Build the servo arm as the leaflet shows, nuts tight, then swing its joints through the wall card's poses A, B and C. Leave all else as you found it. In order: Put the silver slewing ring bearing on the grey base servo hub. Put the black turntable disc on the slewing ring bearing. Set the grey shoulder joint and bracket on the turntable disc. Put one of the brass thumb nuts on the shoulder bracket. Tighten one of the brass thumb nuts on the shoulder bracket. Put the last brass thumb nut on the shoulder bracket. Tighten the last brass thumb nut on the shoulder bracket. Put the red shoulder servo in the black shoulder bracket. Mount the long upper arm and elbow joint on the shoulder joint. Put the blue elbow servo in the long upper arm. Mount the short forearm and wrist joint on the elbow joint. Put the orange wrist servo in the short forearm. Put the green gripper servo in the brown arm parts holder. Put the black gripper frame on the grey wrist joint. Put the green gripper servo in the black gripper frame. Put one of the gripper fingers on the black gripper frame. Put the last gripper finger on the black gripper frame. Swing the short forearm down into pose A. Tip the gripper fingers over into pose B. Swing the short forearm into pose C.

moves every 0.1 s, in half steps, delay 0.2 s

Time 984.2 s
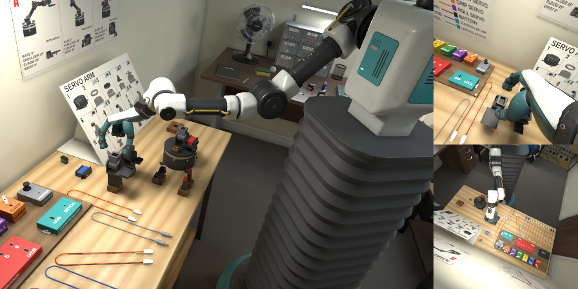C532 R447645450491594467404500528057t515511625i524582626m506582626r490541566l479539560e555594471

R504538501
R502534500
R502528499
R502516499
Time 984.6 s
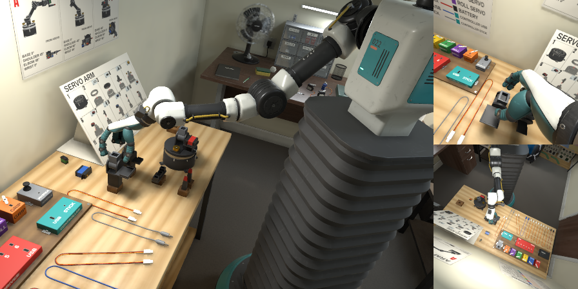C532 R448653451491594467404500527057t515511625i524582626m506582626r490541566l479539560e554593471

hold
hold
Rt500506500i500494500m500493500
Rt500512500i500488500m500487500
Ri500488500m500487500
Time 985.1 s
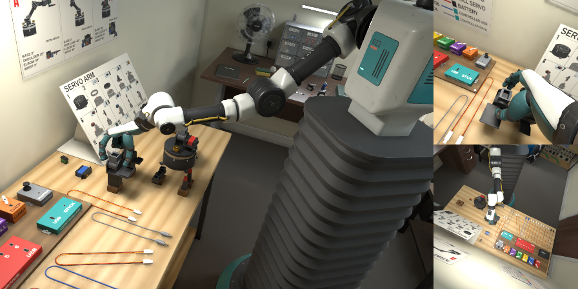C532 R447655451491594467404500527056t515511625i524582626m506582626r490541566l479539560e554593471

Rt500511500i500486500m500487500
Rt499504500i500493500m500499500
Rt500506498i499496498m500497498
Rt502521495i498492497m499492496r500500498l500500498
